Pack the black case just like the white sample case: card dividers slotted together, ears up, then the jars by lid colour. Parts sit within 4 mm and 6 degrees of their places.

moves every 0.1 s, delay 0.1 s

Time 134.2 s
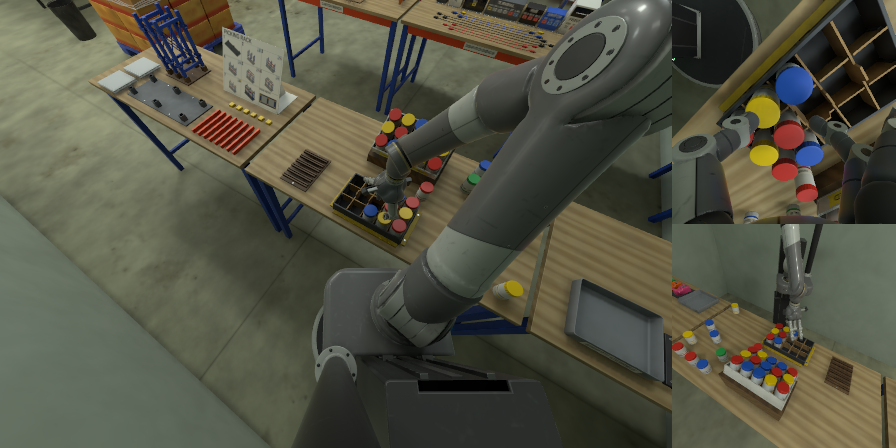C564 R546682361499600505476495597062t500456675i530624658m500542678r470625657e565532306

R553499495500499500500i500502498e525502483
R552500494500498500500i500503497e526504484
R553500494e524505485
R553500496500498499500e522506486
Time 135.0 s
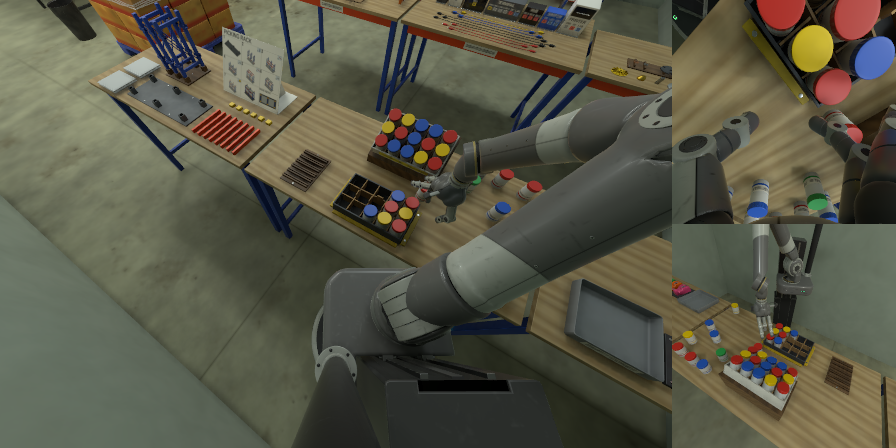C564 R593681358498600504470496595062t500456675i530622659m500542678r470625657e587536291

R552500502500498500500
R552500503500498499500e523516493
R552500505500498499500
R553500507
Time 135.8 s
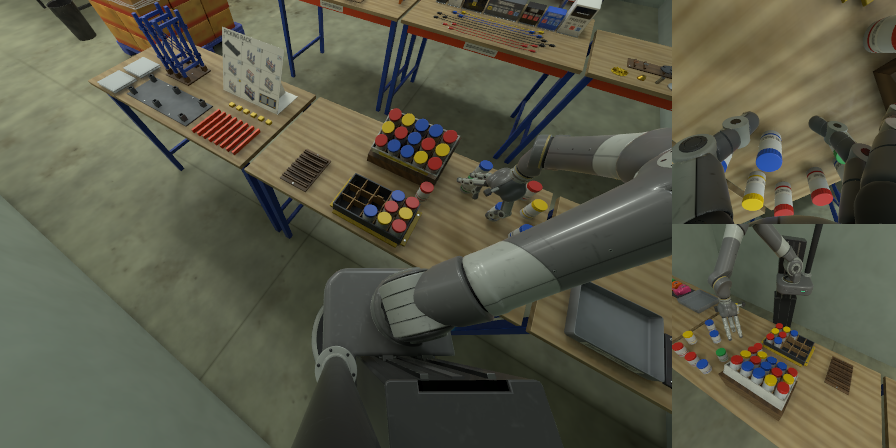C564 R640681363498600503465496593062t500456675i530622659m500542678r470625657e607552288

R551503510501498499500e520528506
R547506509501498499500e519529506
R541508507500498499500e515527509
R527509506
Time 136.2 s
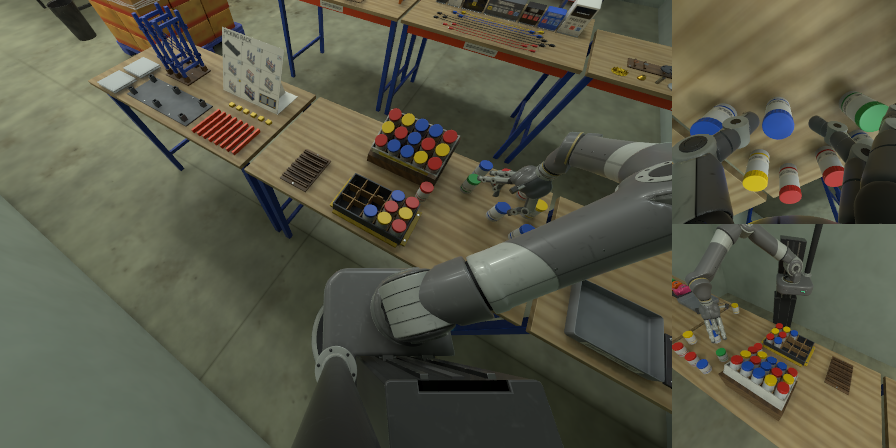C564 R662683367498600504462496592062t500456675i530622659m500542678r470625657e616564291

R513509504
R504505501
R501501500
hold
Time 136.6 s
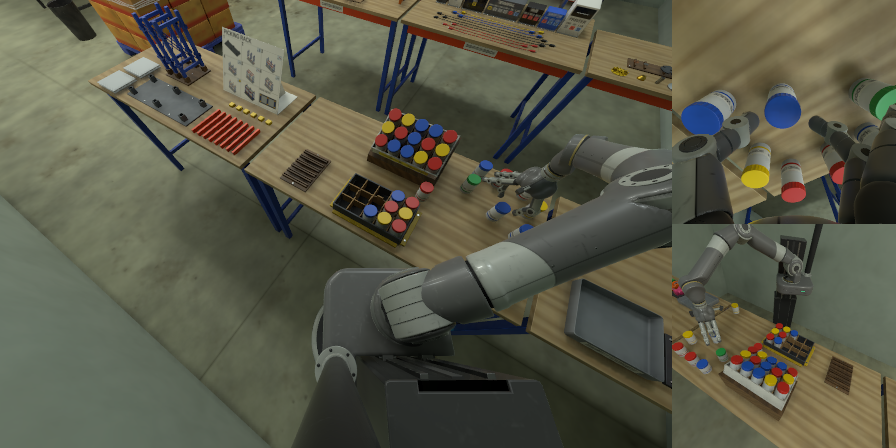C564 R668686368498600504461496592062t500456675i530622659m500542678r470625657e619571294

hold
R499503500
R499508500
R499513500
R500514500501499500500t500504500i500502498m500496500
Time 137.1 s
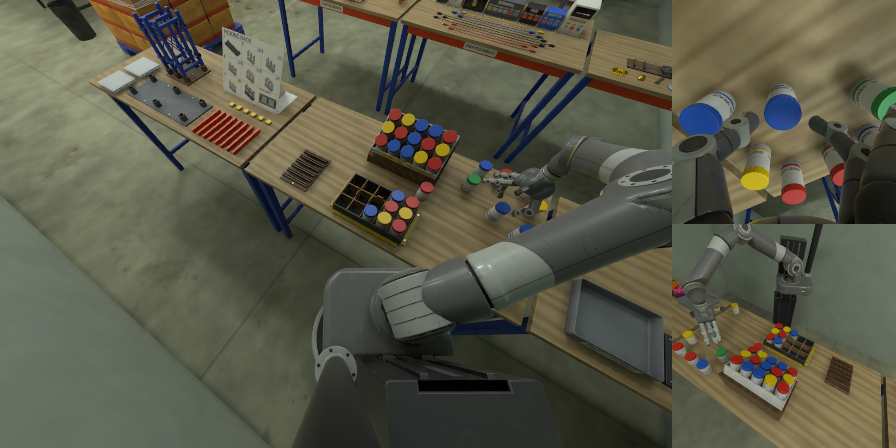C564 R668688368498600504461496592062t500456675i530622659m500542678r470625657e619572294

R499513499t500506500m500494500
R500509499t500505500i500501499m500492499r500499501
R500505500t500502500i500503497m500498500r500500499
Rt500504500m500496500
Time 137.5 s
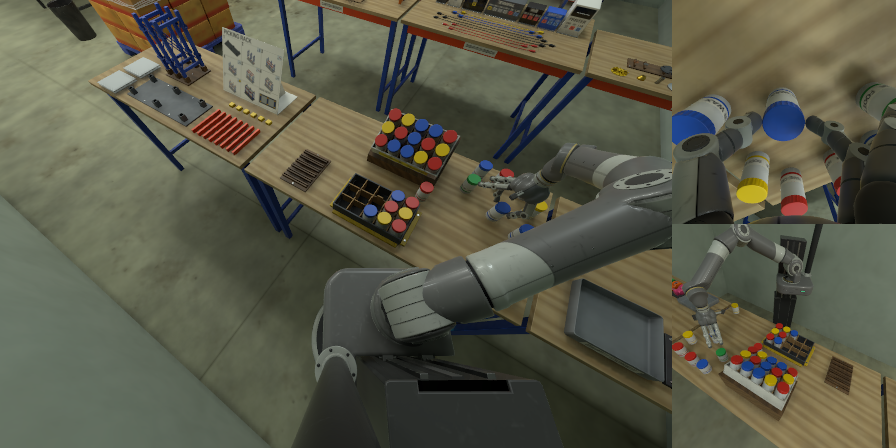C564 R668694368498600504461495592053t500461675i530621660m500537678r470625657e621575294

Rt500501500m500499500r500500499
Rt500508499i500501499m500488498r500501499
Rt500515497i500498502m500477494r500498501
Rt500519495i500494505m500472491r500495504
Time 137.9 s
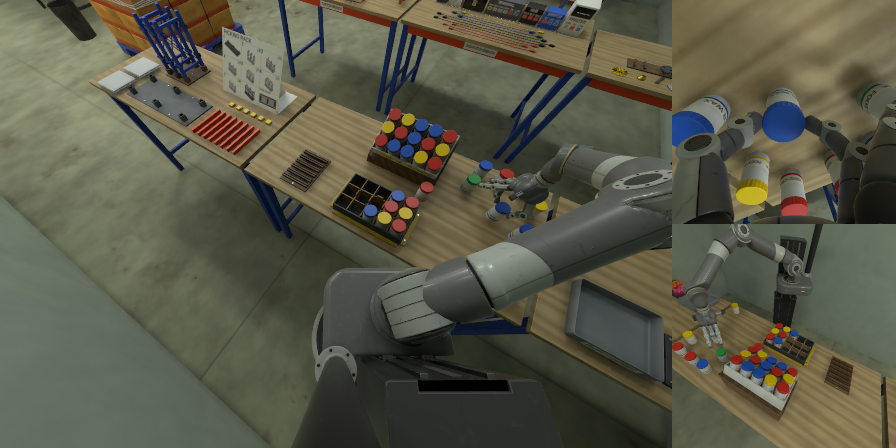C564 R668694368498600504461495592049t500462676i530620661m500534678r470619662e621575294

R500499500i500493506r500494505
R500493500t500520495i500492506m500471491r500495503
R499485500i500494504r500497502
R495472500i500495503r500497502
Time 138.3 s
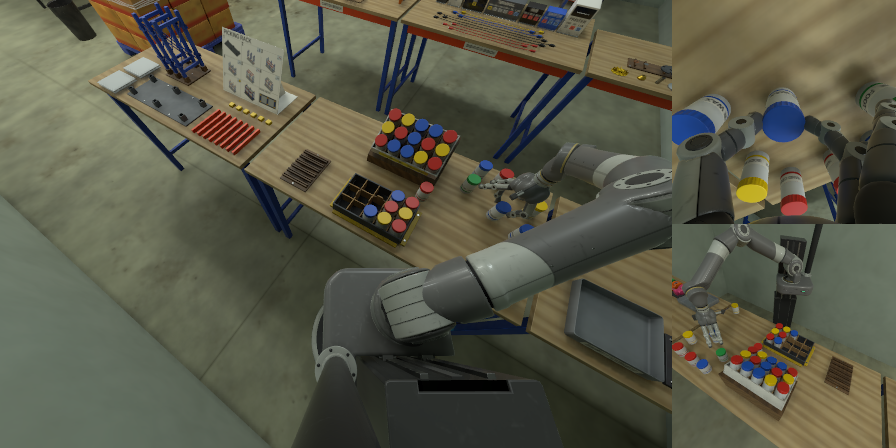C564 R668692368498600504461495592047t500464675i530612668m500533677r470610669e620574294

R489461501i500495503r500494504
R478459501500501500500i500494503r500495503e485471492
R468462502i500494504e482469491
R459472503499502501500i500494503r500498501e479470494
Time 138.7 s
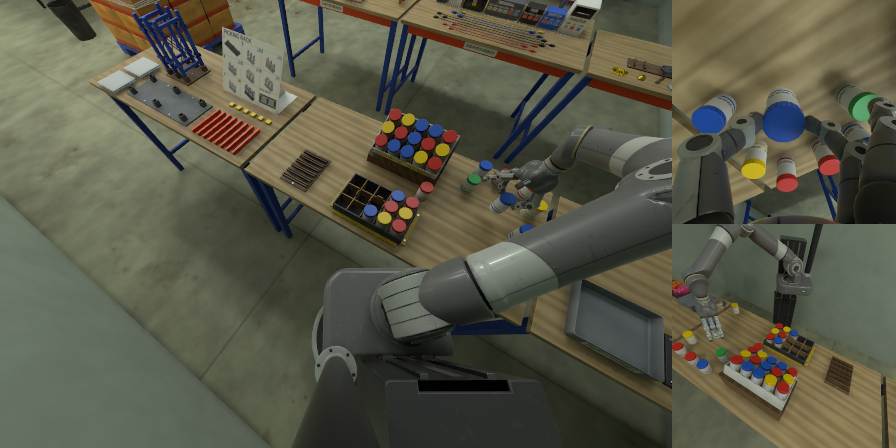C564 R661676368499600505461495592047t500464675i530605672m500534678r470605672e615563291

R451481504499503501500i500495502r500498501e478472497
R448491504i500498501r500497501e479476498
R447496504500502500500i500496501r500497501e480479500
R447499503500503501500i500496502r500497501
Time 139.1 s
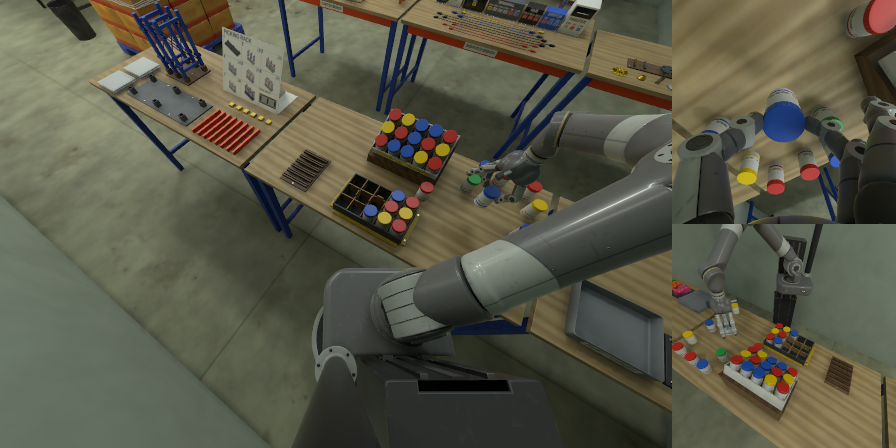C564 R639669370499600504465496593047t500464675i530600674m500534678r470602673e606551289

R448499503500502501500r500495502
R448499504500502501500
R447499504499502501500i500498501r500495502
R447499503499502500500
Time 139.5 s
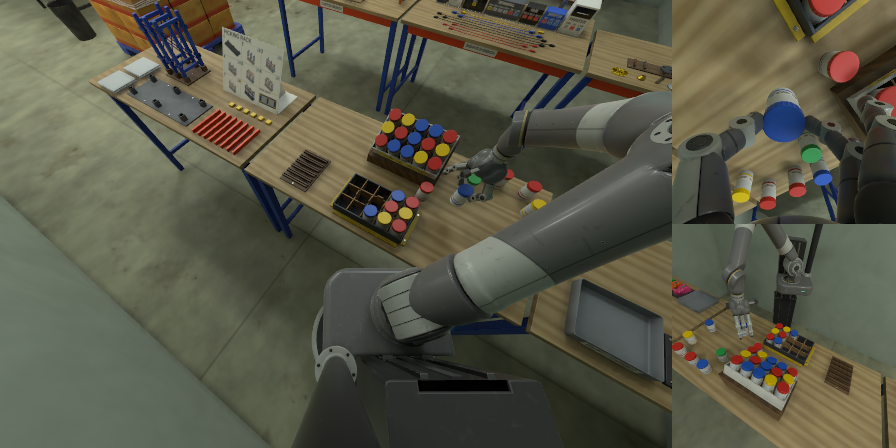C564 R615669371499600505468495595047t500464675i530596676m500534678r470597675e596542291

R447500503500502500500e481489505
R447499504500502501500
R448499504500502501500
R448500504
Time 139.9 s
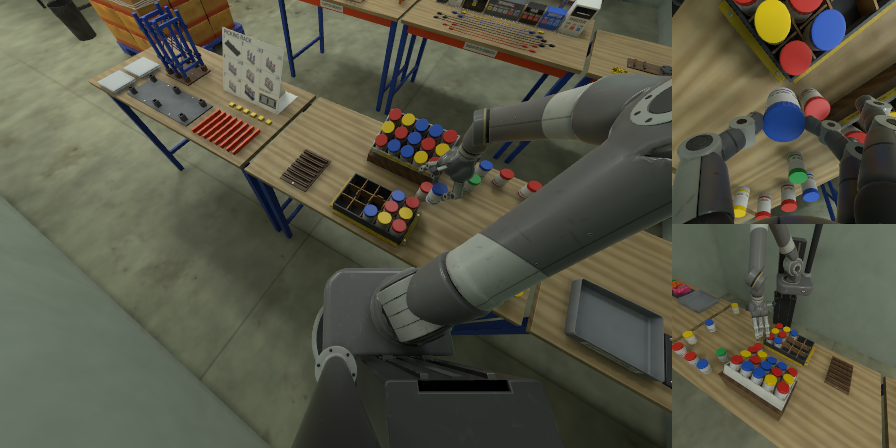C564 R592669373499600504472496596047t500464675i530595677m500534678r470594676e586537294

R447500503500502500500
R447499503
R448499504500501501500e484496510
R448500504500501501500e486498511
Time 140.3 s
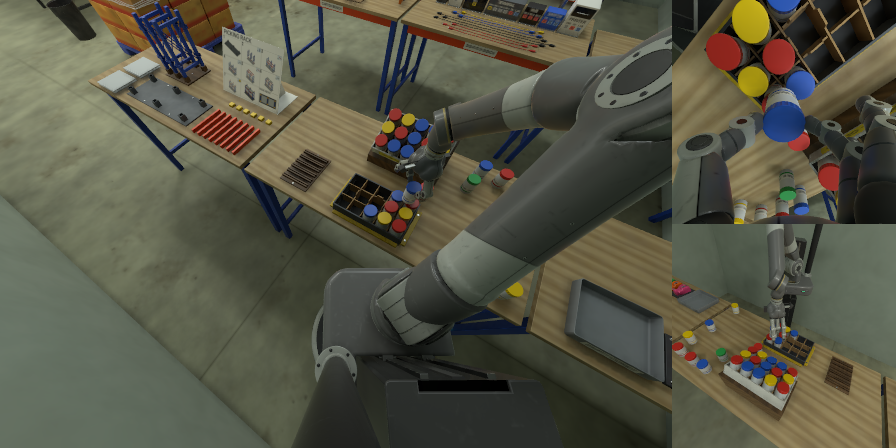C564 R568669374500600504474496596047t500464675i530595677m500534678r470594676e576533298

R450501503500502501500
R455501502
R464502503500501500500
R477502502
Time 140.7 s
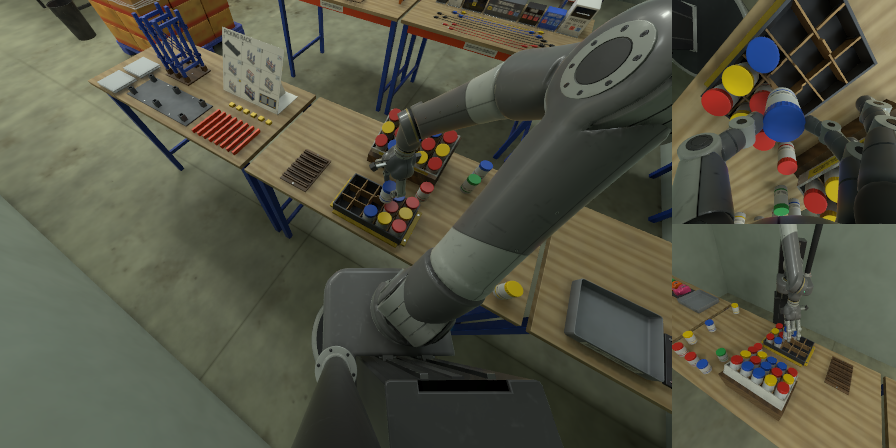C564 R547670375500600504477496597047t500464675i530595677m500534678r470594676e569532303

R487502501500501501500
R494502500
R498501500
R499500500
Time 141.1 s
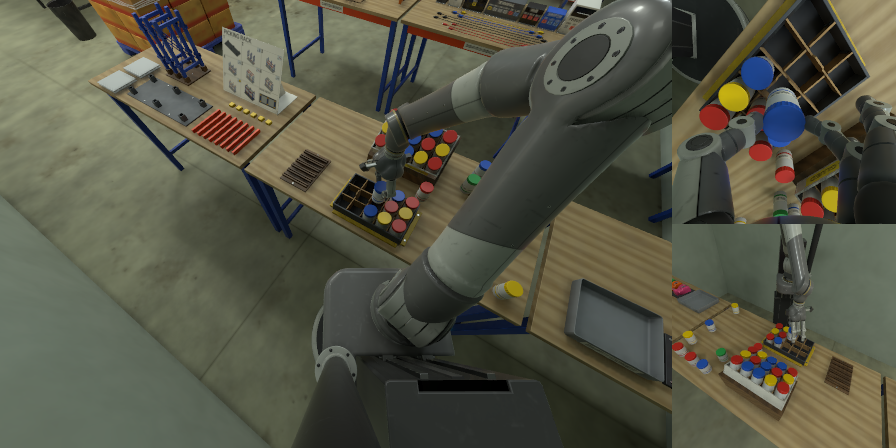C564 R541671376499600504478496597047t500464675i530595677m500534678r470594676e566533306

R500500500
hold
hold
R500504500
R500508500501501500500
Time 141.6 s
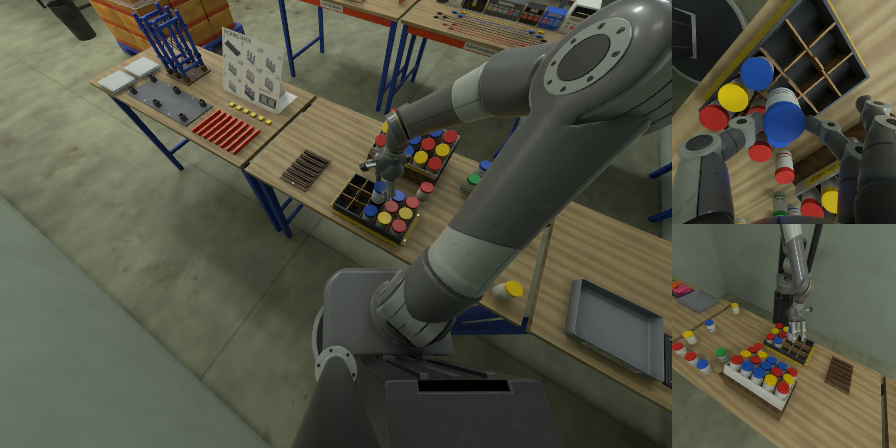C564 R541671376499600504478496597047t500464675i530595677m500534678r470594676e566533307

R500511500
R500513499
R500515499
R500516500
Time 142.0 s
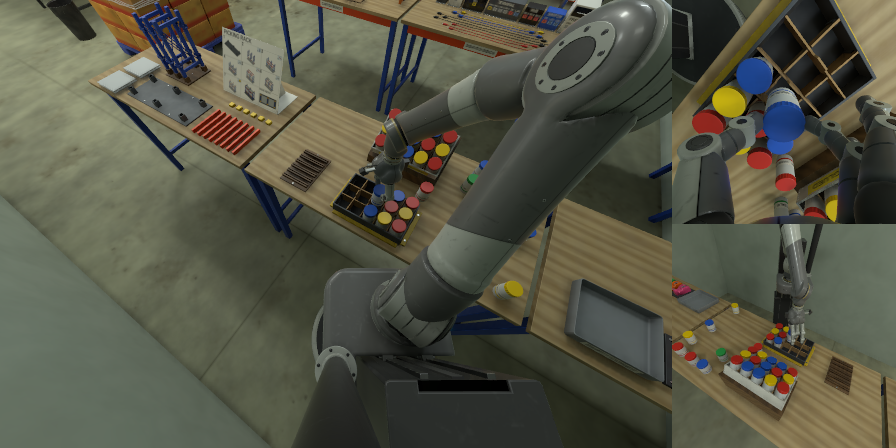C564 R541677376499600505479495598047t500464675i530595677m500534678r470594676e567535310

R500517499
R500518500e502509513
R499520500e502511515
R500521500e500511515
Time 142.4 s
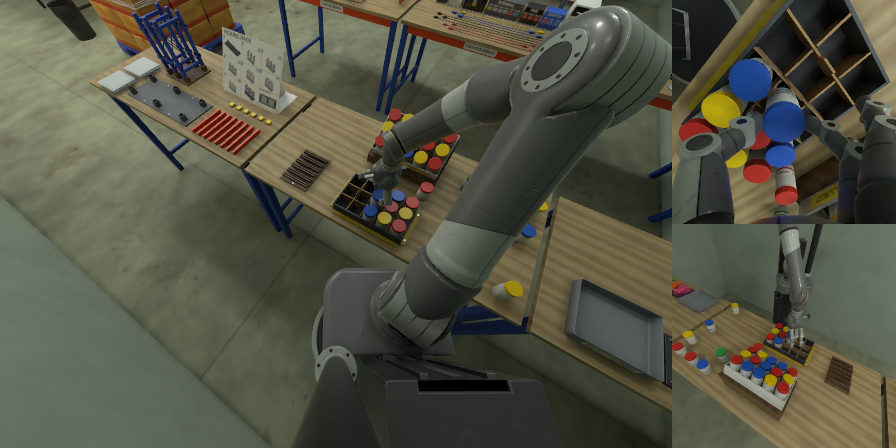C564 R541685376499600505479495598047t500464675i530595677m500534678r470594676e568539316

R500517500e499509512
R500512499501500499500t500514497m500478494e499506508
R500506499t500505499m500492498e499503504
Rt500499500m500501500e499501501
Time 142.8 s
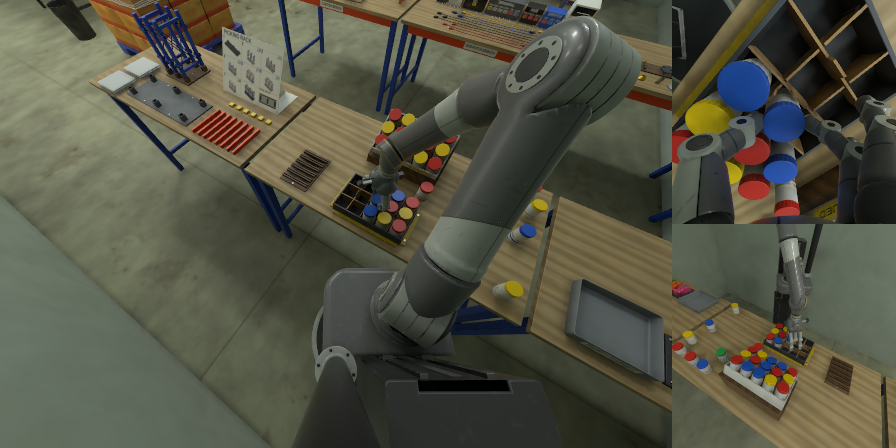C564 R541692376499600505478495598047t500464676i530595677m500534678r470594676e568543321

Rt500498500m500502500
Rt500497500m500503500
Rt500496500m500503500
Rt500493500i500515492m500505500r500514493
Rt500495500i500520488r500517491
